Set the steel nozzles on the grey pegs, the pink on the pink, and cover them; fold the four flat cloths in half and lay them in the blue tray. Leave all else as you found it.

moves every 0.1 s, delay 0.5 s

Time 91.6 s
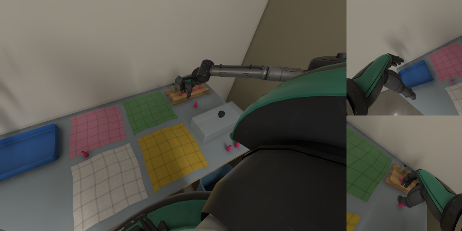C550 R518620386501600501459499591033t515523625i524571626m506571625r490540566l479539559e595540316 L372553304500600500559500419096t515512623i521394624m504394625r487393622l472396602e396566228 E464549

R524499462499495500500
R526499464499495500500
R528500465499494500500
R528500466499494500500
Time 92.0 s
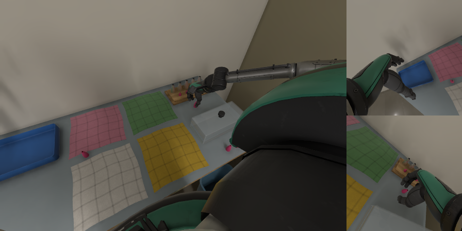C550 R527619371500600500452500587033t515523625i524571626m506571625r490540566l479539559e602526308 L372553304500600500559500419096t515512623i521394624m504394625r487393622l472396602e396566228 E464549

R528500466499494500500
R529500466499494500500
R529501466500494500500
R528501466500494500500
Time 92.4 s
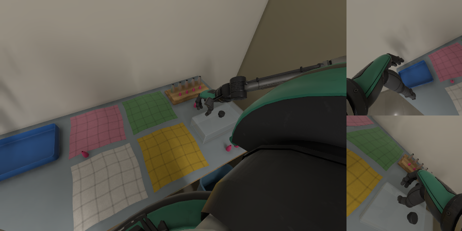C550 R536619358500600500446500584033t515523625i524571626m506571625r490540566l479539559e605517301 L372552304500600500559500419096t515512623i521394624m504394625r487393622l472396602e395566229 E464549

R528500466499494500500
R528501466499494500500
R525506472499494500500
R518513478
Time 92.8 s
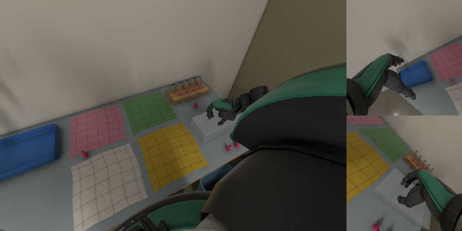C550 R549619343500600500438500578033t515523625i524571626m506571625r490540566l479539559e609507286 L372552304500600500559500419096t515512623i521394624m504394625r487393622l472396602e396566228 E464549

R511520487499498500500
R504523494
R501521499500499500500
R500516500
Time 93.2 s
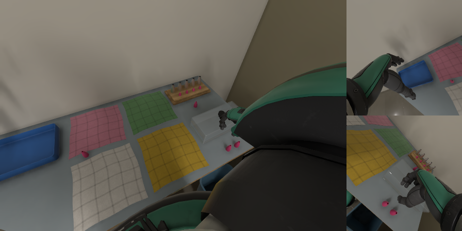C550 R559619332501600500432500574033t515523625i524571626m506571625r490540566l479539559e610504276 L372552304500600500559500419096t515512623i521394624m504394625r487393622l472396602e395566229 E464549

R500508500
hold
R500500500
hold
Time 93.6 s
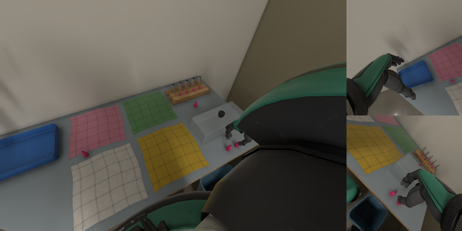C550 R564626326500600500430500571033t515523625i524571626m506571625r490540566l479539559e613509271 L372552304500600500559500419096t515512623i521394624m504394625r487393622l472396602e395566229 E464549

hold
R499503500
R499508500
R499514500
